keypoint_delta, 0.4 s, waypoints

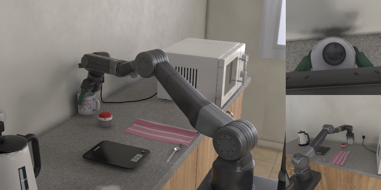R -267 648 1866, -36 91 18, 44 0 90, 85. Camera 730, 0 32 95, 100 -1 0

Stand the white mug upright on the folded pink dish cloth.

R501454501505500508496500490
